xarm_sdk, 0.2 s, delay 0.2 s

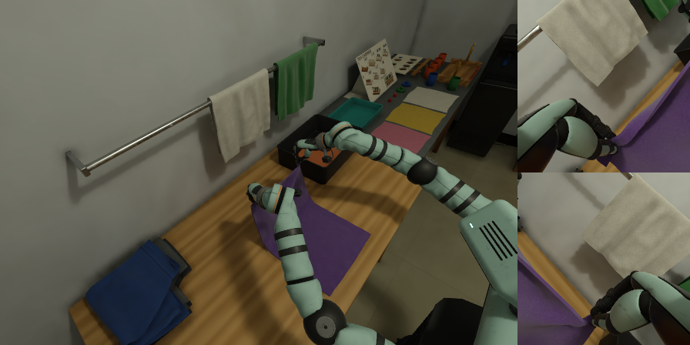R 811 -121 1017, 28 11 -95, 95 10 29, 0, tips 10 32 105, 18 39 104, 7 44 106. L 813 109 999, 28 -11 -95, -95 12 -30, 0, tips 12 -31 106, 18 -43 106, 2 -43 106. Base. Camera 390 486 1644, 53 -51 -68, -74 -66 -9
right.set_servo_cartesian([811.2, -121.3, 1016.6, 162.8, -4.5, 97.5])
right.set_gripper_position(0)
right.move_thumb(10.1, 32.0, 104.6)
right.move_index(17.9, 38.6, 104.1)
right.move_middle(7.3, 43.9, 106.2)
left.set_servo_cartesian([813.3, 109.0, 999.0, -162.6, -4.2, -98.5])
left.set_gripper_position(0)
left.move_thumb(11.6, -31.2, 105.6)
left.move_index(18.0, -43.3, 105.9)
left.move_middle(2.1, -43.4, 106.1)
base.move(0.0, 0.0, 0.0)

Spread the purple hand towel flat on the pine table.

right.set_servo_cartesian([830.2, -121.2, 965.4, 166.7, -3.2, 97.7])
right.move_thumb(16.9, 63.5, 88.2)
right.move_index(15.0, 22.1, 94.6)
right.move_middle(3.9, 31.6, 99.5)
left.set_servo_cartesian([832.2, 109.1, 948.1, -166.6, -3.1, -98.4])
left.move_thumb(17.4, -66.4, 86.9)
left.move_index(15.2, -20.3, 93.9)
left.move_middle(4.1, -31.5, 98.8)
base.move(0.0, 0.1, 0.0)
